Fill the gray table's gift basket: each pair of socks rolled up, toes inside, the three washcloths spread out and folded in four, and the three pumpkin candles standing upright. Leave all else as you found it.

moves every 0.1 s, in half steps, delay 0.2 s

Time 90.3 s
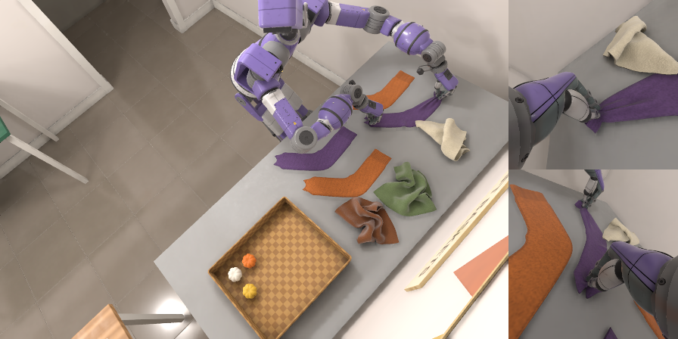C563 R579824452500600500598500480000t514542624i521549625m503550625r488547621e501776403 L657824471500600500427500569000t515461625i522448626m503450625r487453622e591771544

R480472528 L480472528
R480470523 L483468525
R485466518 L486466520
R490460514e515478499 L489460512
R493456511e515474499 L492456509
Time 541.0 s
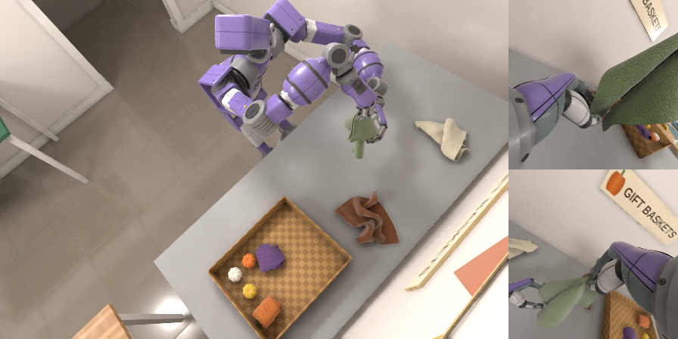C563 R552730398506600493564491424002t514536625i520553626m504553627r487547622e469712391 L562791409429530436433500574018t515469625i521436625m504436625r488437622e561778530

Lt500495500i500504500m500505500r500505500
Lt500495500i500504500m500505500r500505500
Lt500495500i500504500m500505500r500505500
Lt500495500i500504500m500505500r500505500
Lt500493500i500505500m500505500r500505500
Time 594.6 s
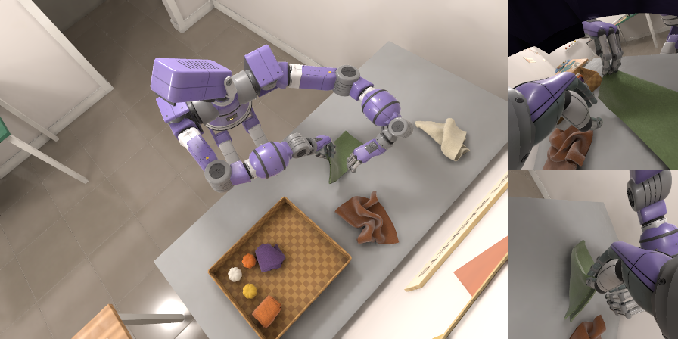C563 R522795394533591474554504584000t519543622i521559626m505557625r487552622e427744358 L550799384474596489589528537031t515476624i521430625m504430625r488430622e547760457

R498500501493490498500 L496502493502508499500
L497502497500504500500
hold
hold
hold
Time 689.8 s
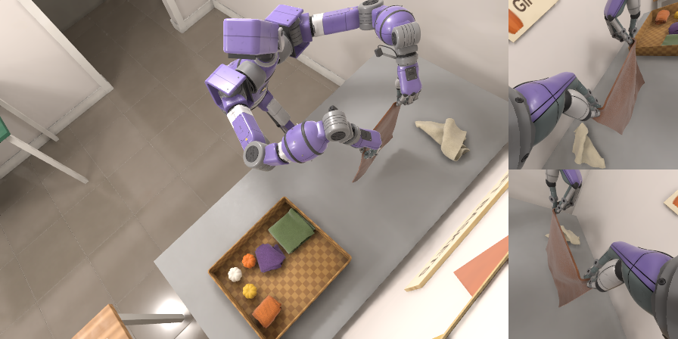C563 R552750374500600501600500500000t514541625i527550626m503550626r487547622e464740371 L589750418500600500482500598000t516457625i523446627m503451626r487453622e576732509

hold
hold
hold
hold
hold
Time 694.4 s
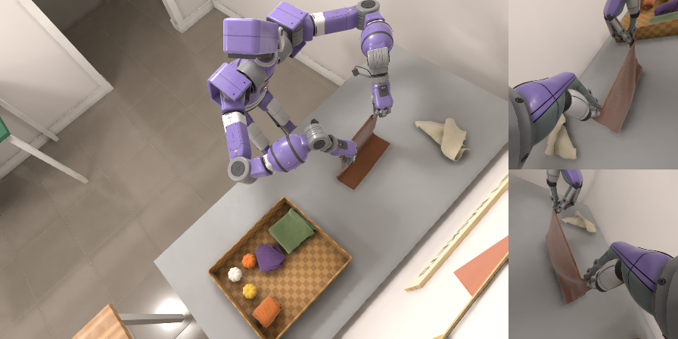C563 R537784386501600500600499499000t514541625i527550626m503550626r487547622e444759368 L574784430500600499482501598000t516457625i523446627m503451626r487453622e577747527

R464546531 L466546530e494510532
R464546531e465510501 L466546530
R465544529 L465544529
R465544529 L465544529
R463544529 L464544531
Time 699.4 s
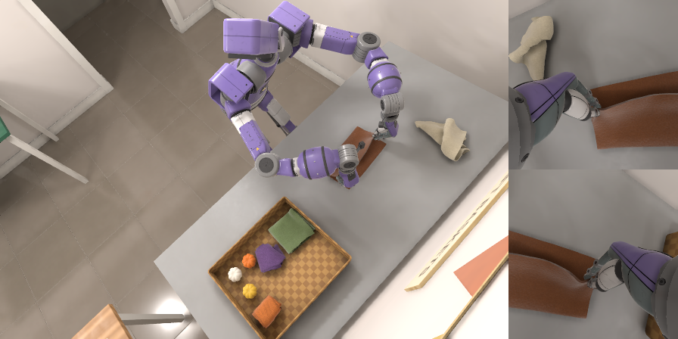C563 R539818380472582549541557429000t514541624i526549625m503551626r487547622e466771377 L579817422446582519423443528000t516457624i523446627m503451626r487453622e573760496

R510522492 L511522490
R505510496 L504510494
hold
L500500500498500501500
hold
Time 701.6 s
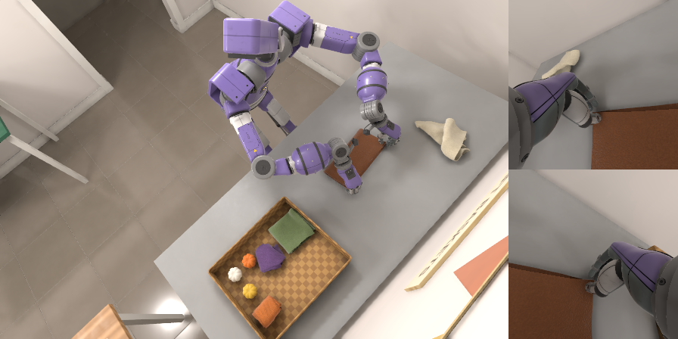C563 R546824371497600505547506412015t515532624i521562625m504562625r487562622e460775377 L589824417496600502405495531015t515468624i521438625m504438625r487438621e573763499

R509482482482498491500t500497500i500503500m500503500r500504500e498490494 L519482494494500481500t500504500i500496500m500496500r500496500e501492497
R506464487494500496500r500502500 L513464496t500502500i500498500m500498500r500498500e506478498
R505452490503502501500t500498500i500502500m500502500 L509452497501500502500t500502500i500498500m500498500r500498500
R504456494505500503500 L506456498502500506500i500499500
R503468497 L506468498
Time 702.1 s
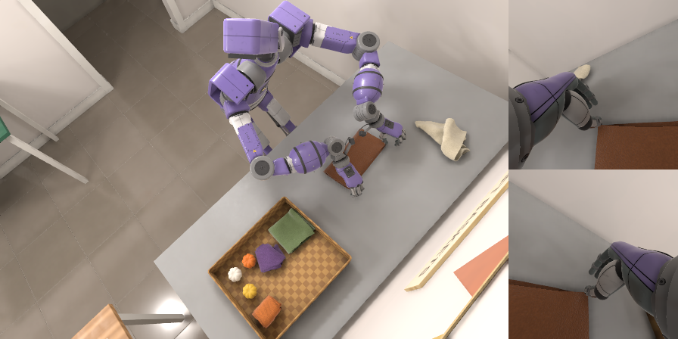C563 R548820366508599486547484413026t515526624i521567625m504567625r487569622e459774376 L594820415515599495406516530027t515474624i521432625m504432625r487432622e573762500

R499488498t500499500
hold
hold
R497500503501498502500t500497500i500503500m500503500r500503500 L498498501502504499500t500502500i500499500m500499500r500499500
R494500506503494501500t500495500i500505500m500505500r500505500 L498496501503508501500
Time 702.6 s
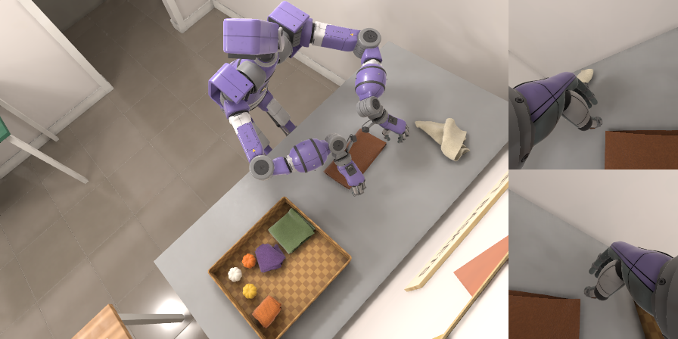C563 R549813366506599488547486413028t515525624i521569625m504569625r487569622e460772375 L595814415513599496406513531028t515475624i521432625m504431625r487431622e574759500

R487500511503488503500r500505500 L496492499503516503500i500499500m500499500
R481498513503484503500 L493490498504524505500
R478496516503480503500m500501500 L493488498506532506500
R475496519506476504500 L494486500507536508500
R474498522506474504500 L491484499507538508500e507478521
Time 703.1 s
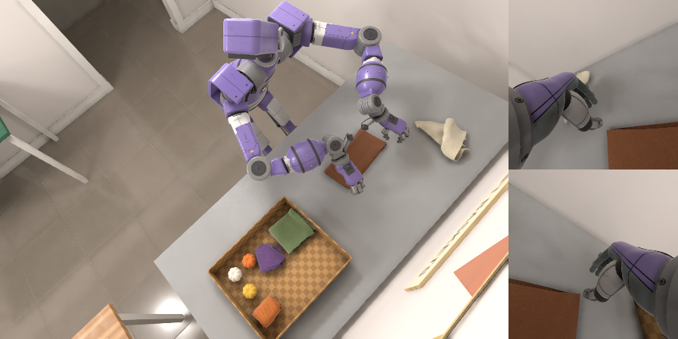C563 R546813368505599490554489416038t515520624i521573625m504573625r487574622e457771374 L594812415510599497409511541031t515476624i521430625m504430625r487430622e574758502

R472498522506474504500 L491486499507538508500
R471498520504474505500 L491486499507538508500
R473496520506474504500 L491488499508538510500
R474496522506474504500e465482491 L492484496508540510500
R473496520506474504500 L491484497505538509500
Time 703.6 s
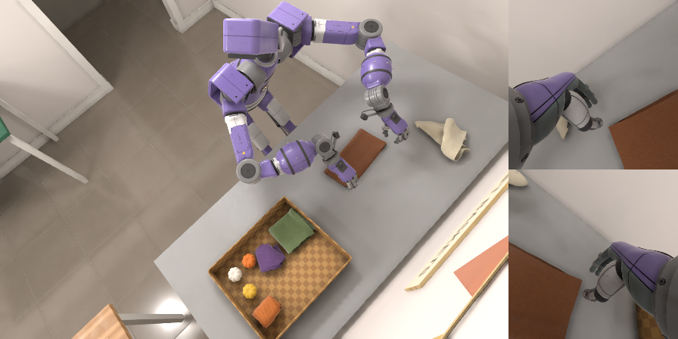C563 R539812373503600495571494430039t515520624i521573625m504574625r487575622e447769371 L592809415503600501427501569031t515476624i521430625m504430625r487430622e576754507

R475498519504474505500 L489484498503536508500
R477500518503474503500 L489486498502538506500
R479502518502476499500 L485486494497538503500
R482504517501478497500 L483486493492538503500
R484506516501478496500 L481486494490536501500
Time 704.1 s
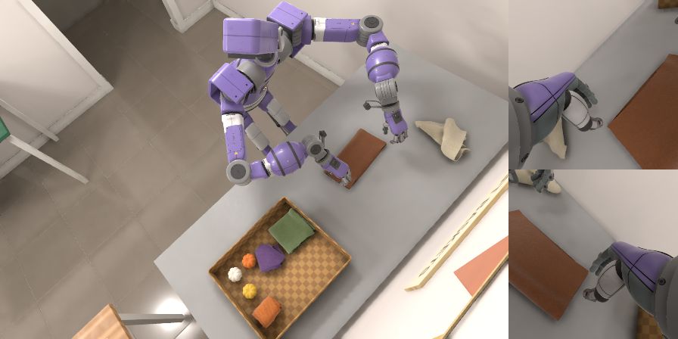C563 R533812379500600499586499449039t515520624i521573625m504574625r487575622e438766370 L589805414497600506455494589031t515476624i521430625m504430625r487430622e576751508

R486508515501478496500 L478486492488538502500
R486510513501478496500 L478486492486536503500e501502510
R486508513500478494500 L478484492485538501500
R486508513498478494500 L480484492485538501500
R486508513498478494500 L478486491485538501500
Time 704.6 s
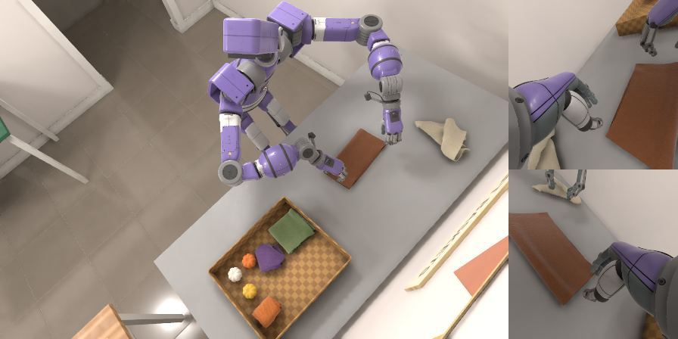C563 R529813383504600500594496467039t515520624i521573625m504574625r487575622e431766370 L583801412497600497488502599031t515476624i521430625m504430625r487430622e577752511

R486510513500478494500 L478486491486536503500
R486508513500480494500 L480486492485536501500
R486508513501480496500 L480486492487536500500
R486508513499478496500 L480486492487536500500
R487508511498480494500 L480488492488534502500
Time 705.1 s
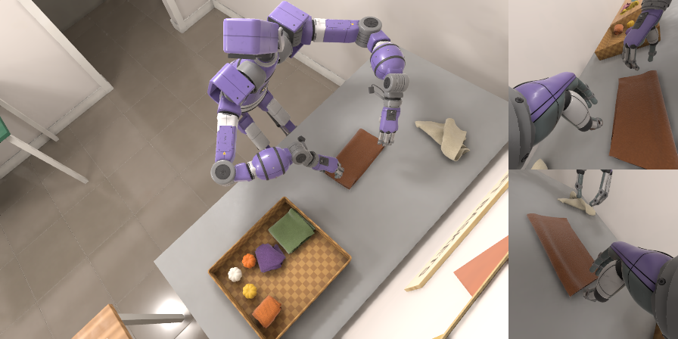C563 R525815386510599499599490486039t515520624i521573625m504574625r487575622e424765370 L578797409493599486521515597031t515476624i521430625m504430625r487430622e576756511

R489506510500484494500 L483490493490530501500
R492504509501488497500 L490492495492520501500
R496504506499492498500 L492494496494514500500
hold
hold
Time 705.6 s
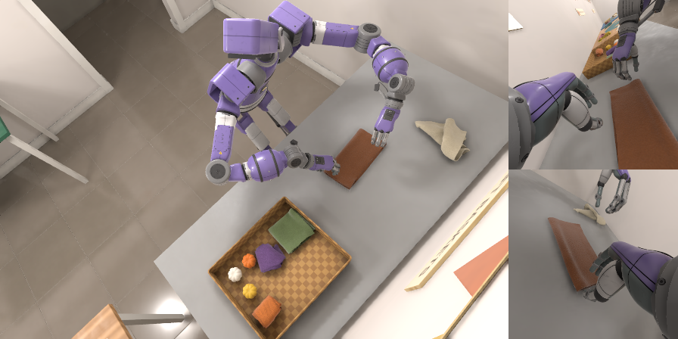C563 R522817389514599501599486502039t515520624i521573625m504574625r487575622e419764371 L573794407488597479546525586031t515476624i521430625m504430625r487430622e575760508

hold
R503518503501500502500t500498500i500502500m500502500r500501500
R508534506m500501500
R506540504501498502500i500501500
R503532501t500501500r500499500e511508501
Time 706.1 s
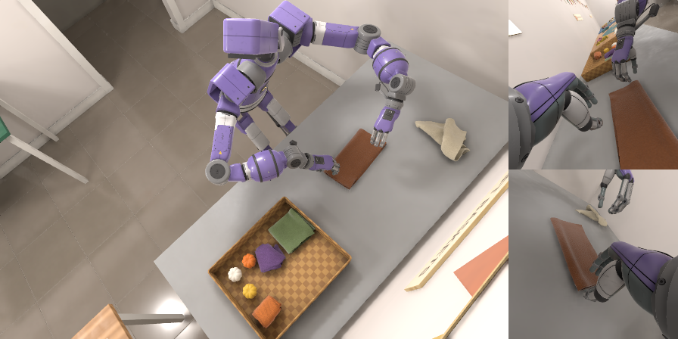C563 R522819390514599500599486503039t515520624i521574625m504574625r487575622e419764371 L573793407487597478548526584031t515476624i521430625m504430625r487430622e575760507

R500526500t501506500i500497500m500499500
R502518499t500502500i500498500m500498500r500498500
R502510499t500503500i500498500r500494500
R500504500499502498500t501509498i500495499m500496499r500494500
R500502500t500503500i500496500m500496500r500497500
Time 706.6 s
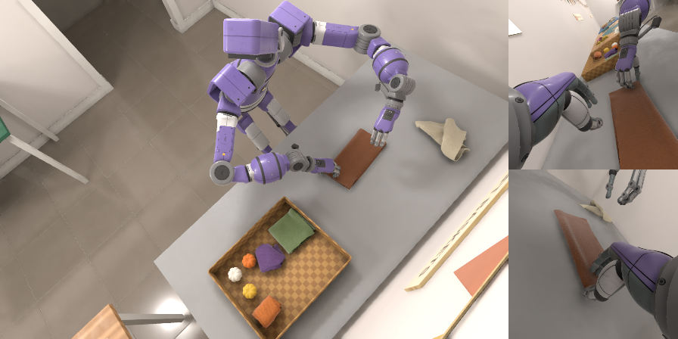C563 R523827390513599501599487504037t515522624i521573625m504574625r487574622e421767371 L573794407487597478548526584031t515476624i521430625m504430625r487430622e575760507

R500502500501500497500t500505499i500496500m500498500r500497500
R500502500501500496500t501511498i500493499m500496500r500497500
Rt502519494i500489497m500494498r500497500
R500500500501500496500t501517495i500489497m500494498r500497500
R500500500501500496500i500492498m500495499r500496500
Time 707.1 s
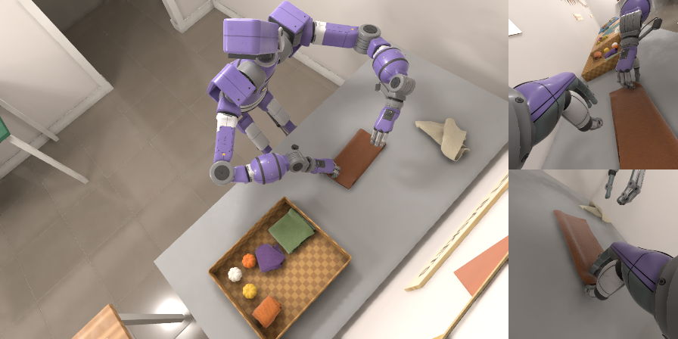C563 R523827390516599501599484504024t516530623i521568625m504570625r487567622e421768372 L573794407487597478548526584031t515476624i521430625m504430625r487430622e575760507

R497502499501500496500
R498502501501500496500t500506498i499493498m500496500r500497500
R498502501500500494500t500507498r500497500
Ri499492498m500496499
R498502501501500496500t501508497r500498500
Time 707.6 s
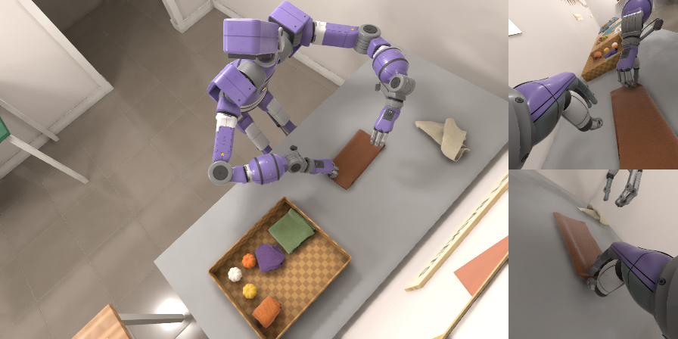C563 R523827390520598501598480503005t517542620i521561624m504563624r487562622e419768372 L573794407487597478548526584031t515476624i521430625m504430625r487430622e575760507

R497502499501500496500t501508497i500491498m500496499r500498500
R497502499500500494500t501509497
Ri500491497
R500502500499500498500t501510496i500490497m500496499r500498500
hold
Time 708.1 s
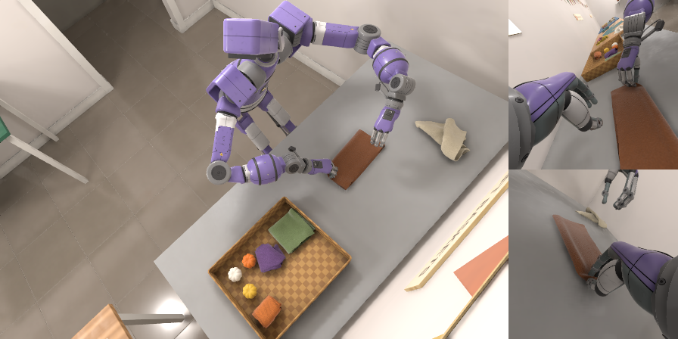C563 R523827390524597501597476504004t517542621i520561625m504561624r487559622e417769373 L573794407487597478548526584031t515476624i521430625m504430625r487430622e575760507

hold
Rt500511496i500489497m500496499
hold
Ri499489496m501495499r500498500
Rt500512496 Lt501498500i500501500m500501500r500501500
Rt500512495i499488496 Lt500499500
R500500500 Lt500499500
R500498500t501513495m500495498r500499499
R500496500
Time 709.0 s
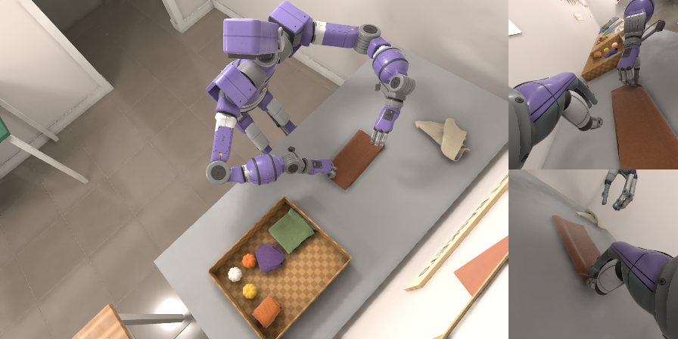C563 R523827390525597501597475504003t517542622i521560625m505560625r487557622e417769373 L573793407487597478548526584029t515475624i521431625m504431625r487431622e575760507

R500490500500498500500r500499500 L499500498
R502484499499496503500i500487495m500495498r500499500 L496500495
R504478499497494503500 L494500494
R504472501496492506500r500499500 L493500492
R504470501491488505500 L492502488500502500500
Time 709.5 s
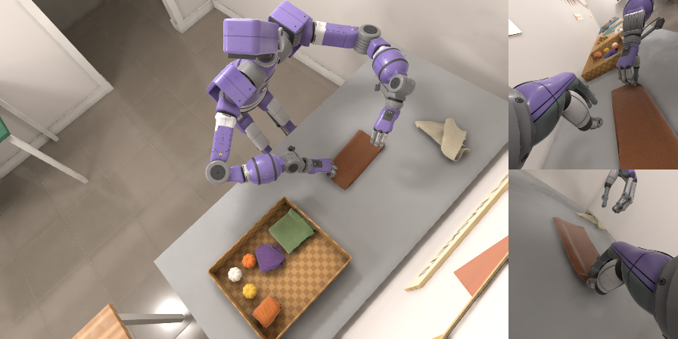C563 R523825390524597501597476506002t517542622i521561626m504559624r487555622e417768373 L572794406487597478548526584029t515475624i521431625m504431625r487431622e575760507

R505468503489484506500 L489502485
R504468501487478504500 L485504482497504499500e497498486
R503468501486476503500 L487506479496506499500e496500482
R503470501484474501500 L486506477494508500500
R503468501484472501500 L483506476496508499500
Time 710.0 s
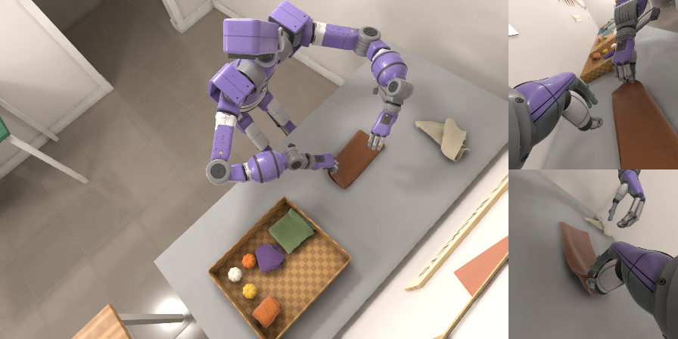C563 R524817390521598495596481521002t518542622i522560625m504558624r487555622e419763370 L570794403487597477550526583029t515475624i521431625m504431625r487431622e574760504

R503468501484472501500 L484506478496506499500
R503468501482472502500 L484506478496506499500
R503470503482474504500 L486508477496506499500
R503470503482474504500 L483506476496506499500
R503470501484474501500 L483506476496506499500
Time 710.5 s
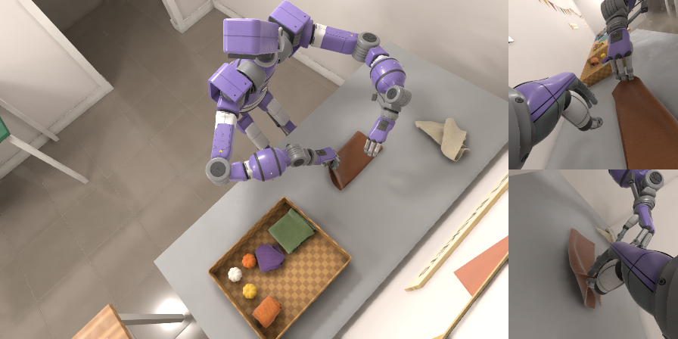C563 R525809390522596485588488547002t518542622i522560625m504558624r487555622e422758369 L566796397486595474555530578029t515475624i521431625m504431625r487431622e573762498

R503468501484472501500 L483506476496506499500
R501468502484472503500e515478495 L484506478496506499500
R503468501484472501500 L486506477496506499500
R503472501484474501500 L487506479496506499500
R502474499484476503500 L487506481496506499500
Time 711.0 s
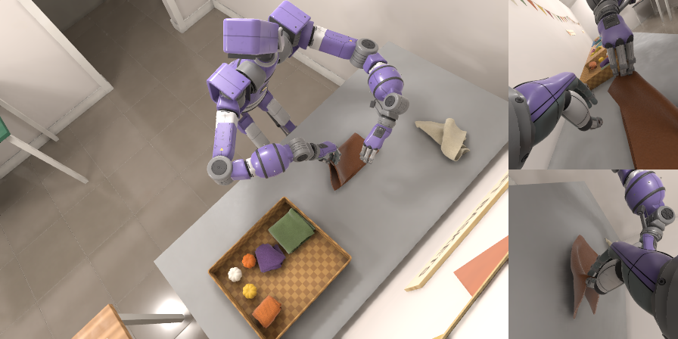C563 R525800390525594476574498568002t519542622i522560625m504558624r487555622e425754368 L561797390485595471559532574029t515475624i521431625m504431625r487431622e570764492

R502480499488482502500 L489506485
R500486500492488501500 L492504490498504501500
R500494500 L496502495
R500496500
hold
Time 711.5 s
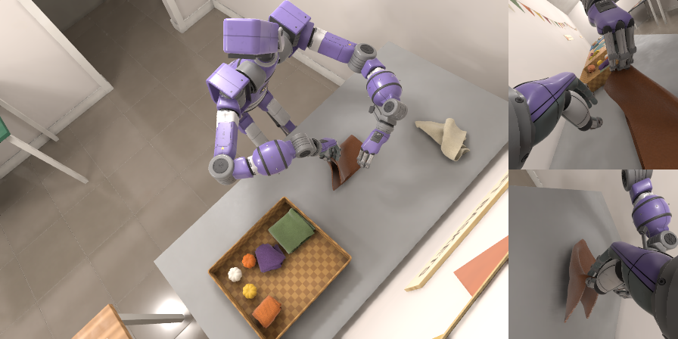C563 R526795390528591470561507579001t520543622i521560625m504558624r487555622e428751367 L559799386483594469563534570029t515475624i521431625m504431625r487431622e568766487

hold
R501500502
R503500503500498500500 L503500503 B500499499
R506500506 L507500508500498500500 B500498498
R510500509 L510500511 B501497496
R513500514500498500500 L514500516500498500500 B501496494
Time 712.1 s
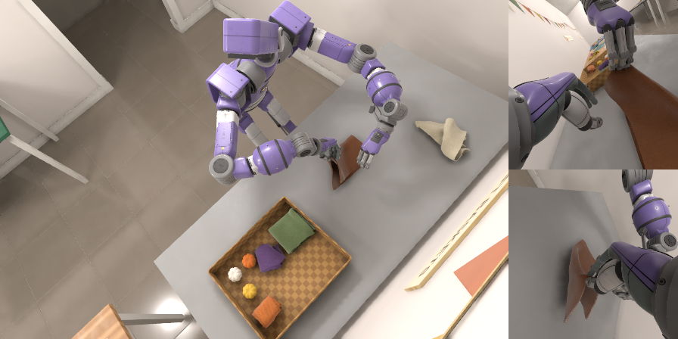C563 R526795390529591470561507579001t520543622i521560625m504558624r487555622e428751367 L559799386483594469563534570029t515475624i521431625m504431625r487431622e568766487

R517500520500496500500 L518500521500496500500e513494525 B501494492
R520500523500496500500 L522500528 B501493491
R523500526500496500500 L523498530500496500500 B502492489
R527500529500494500500 L527500535500496500500 B502490487
R532500533500494500500e542496499 L533502542500494500500 B502489486
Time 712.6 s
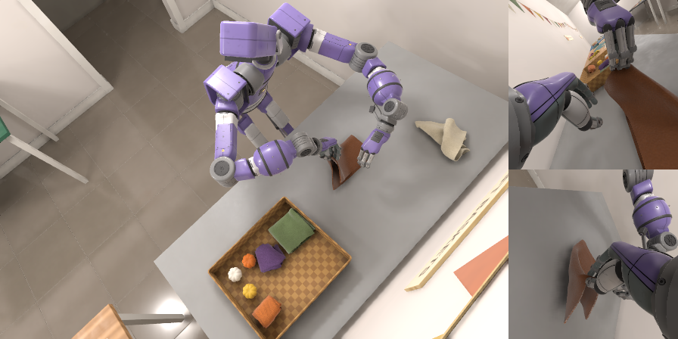C563 R526795391528591470561507579001t520543622i521560625m504558624r487555622e429751365 L559799387484594469563534570029t515475624i521431625m504431625r487431622e569765488

R533500535500494500500 L534500544500494500500 B502488485
R535500541500492500500 L537500547500494500500 B502488484
R540500543500492500500 L541500554500492500500 B502486482
R541500545500492500500 L542500555500492500500e514494559 B502485481
R541500547499492498500 L543500557500492500500 B503485480
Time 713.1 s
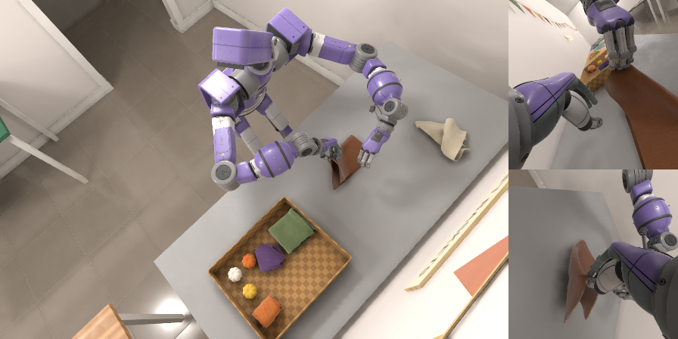C563 R527795391528591470561507579001t520543622i521560625m504558624r487555622e431751361 L559799387484594469563534570029t515475624i521431625m504431625r487431622e569766488

R544498550499492498500 L546500561500492500500 B503484479
R547502552500492500500 L548502562503492501500 B503484479
R550500553500490500500 L551500563500492500500 B503483478
R548500555500490500500e566496514 L550500566500492500500 B503483477
R548500554502490499500 L550500566500490500500 B503483477
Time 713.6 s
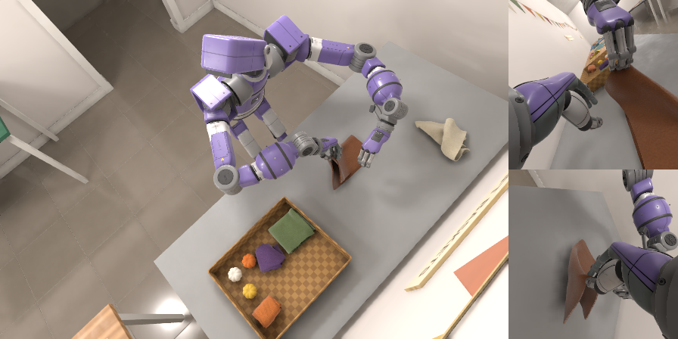C563 R527795391528591470561507579001t520543622i521560625m504558624r487555622e432753357 L560798387484594469562534570029t515475624i521431625m504431625r487431622e568765488

R549500557500490500500 L550500567502490499500e505486564 B503482477
R548500555500490500500 L550502567502492499500e504484562 B503482477
R550498555499492498500 L550500567501492502500 B503482477
R548498554499492498500 L549500564501492502500 B502483478
R548500554500490500500 L549500564500490500500 B502483479
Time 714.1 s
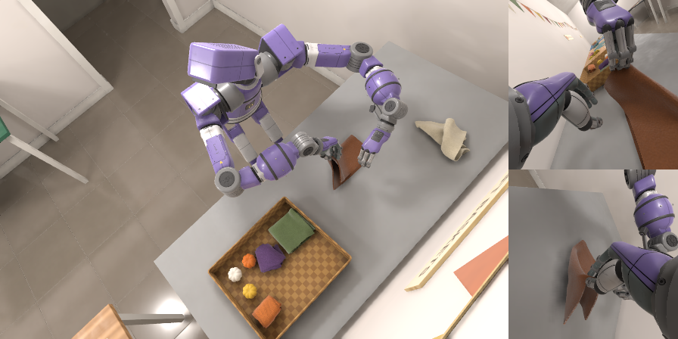C563 R527795391528591470561507579001t520543622i521560625m504558624r487555622e434752355 L560799387484594469563534570029t515475624i521431625m504431625r487431622e564763487

R548500554500490500500 L549500564500490500500 B503484479
R544500550500492500500e555496526 L546500561500492500500 B503484479
R544500549500492500500e551494525 L544500557500492500500 B503485479
R541500545499492498500e548496524 L542502555500492500500 B503485480
R539500546499492498500 L539500554500494500500 B502486482
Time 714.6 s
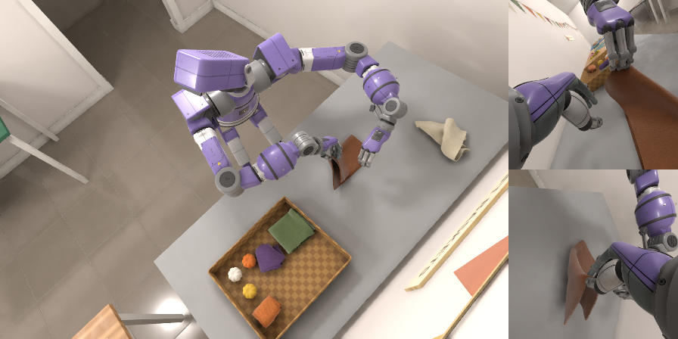C563 R527795391528591470561507579001t520543622i521560625m504558624r487555622e434753355 L560799387484594469562534570029t515475624i521431625m504431625r487431622e559760486

R537498540500494500500 L537500549502494499500 B502487483
R534498537502494499500 L536500545502494499500 B502488484
R530500534500494500500 L532500540500494500500 B502489486
R527502531500494500500 L529500537501494502500 B502490487
R524500528 L524500534500496500500 B502491489
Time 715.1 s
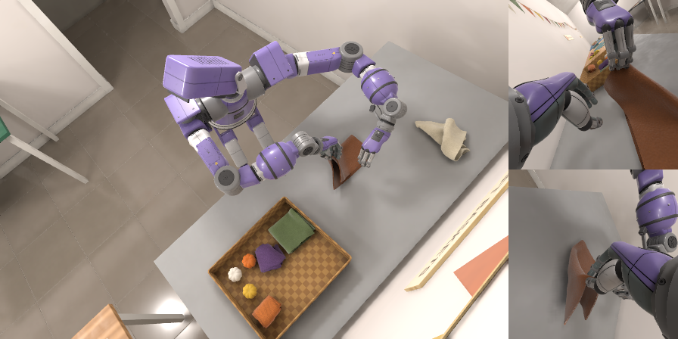C563 R527795391528591471561507579001t520543622i521560625m504558624r487555622e433752356 L560799387484594469562534570029t515475624i521431625m504431625r487431622e554757483

R521500525499496498500 L522502528500496500500 B501492490
R519500519499496498500 L518500521 B501494492
R513500514 L512500517500498500500 B501496494
R510500511500498500500 L511500513500498500500 B501497496
R506500506 L507500508 B500498497
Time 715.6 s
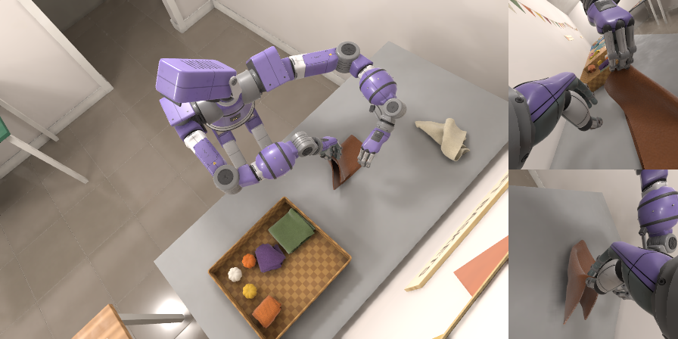C563 R527795391529591470561507579001t520543622i521560625m504558624r487555622e432753358 L559798387484594469562534570029t515475624i521431625m504431625r487431622e550754481

L503500503
hold
hold
L500500500
hold
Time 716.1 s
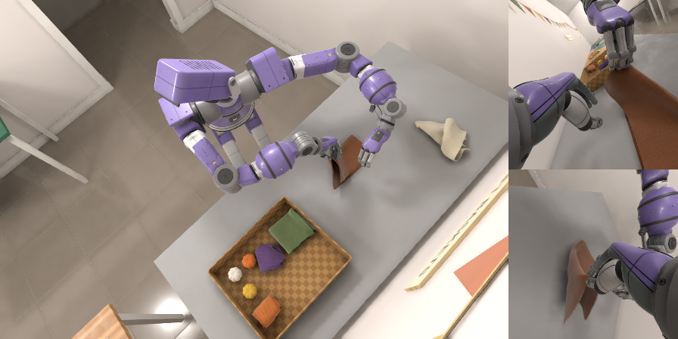C563 R527795392529591470561507579001t520543622i521560625m504558624r487555622e432753358 L560799388484594469562534570029t515475624i521431625m504431625r487431622e550753480

hold
hold
L498500494502504499500t500503500i500497500m500497500r500497500
L496498487503510497500t500508500i500492500m500492500r500491500
L490498476506518494500t500508500i500492500m500492500
L485498469508526493500
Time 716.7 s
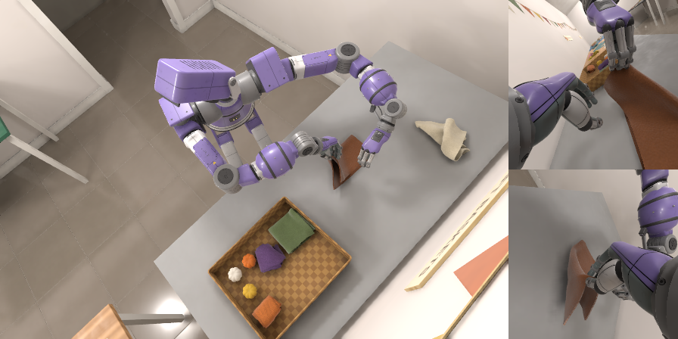C563 R527795391529591470561507579001t520543622i521560625m504558624r487555622e432753358 L559799387483594470564534569032t515477624i521430625m504429625r487429622e550753480

L483496463509530490500
L483496461509530490500
L483498461511532490500
L480498460511532490500
L480496460509532490500
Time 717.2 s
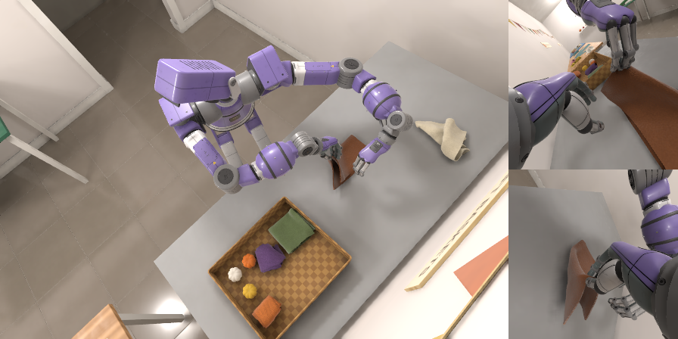C563 R527795391529591470561507579001t520543622i521560625m504558624r487555622e432753358 L556798379484597481581524554046t515484624i521423625m504423625r487422622e551759465

L477496463509530489500
L473496469508530487500
L466496474509530484500
L461496477507530483500
L459498480506528481500
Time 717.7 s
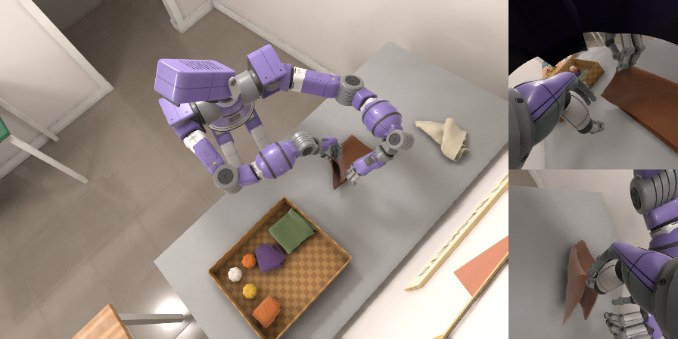C563 R527795391529591470561507579001t520543622i521560625m504558624r487555622e432753358 L550797370491599493595511530046t515484624i521423625m504423625r487422622e549759444

L458498481506530481500e490486463
L458498481505530484500
L456498483504530482500
L455502492502528482500
L456506502501528483500
